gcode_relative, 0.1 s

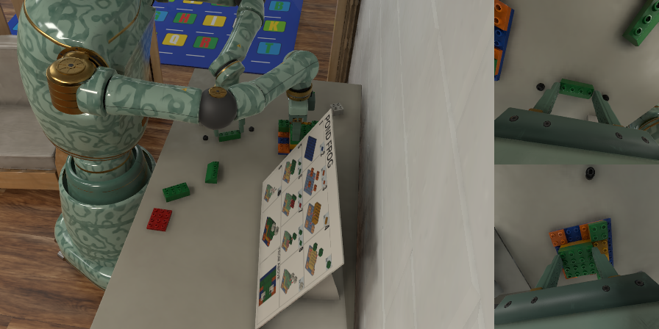R 592 6 797, 1 0 -100, -12 99 0, 57. L 404 0 772, 0 0 -100, -92 -39 0, 62. Base. Camera 633 -1115 1790, -11 69 -71, 99 16 0

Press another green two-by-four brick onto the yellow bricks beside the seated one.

T1 G91 G1 X-0.3 Y0.4 Z0.1 A0.2 B0.0 C0.0 S67.7
T2 G91 G1 X0.0 Y0.0 Z0.0 A0.0 B0.0 C0.0 S21.7
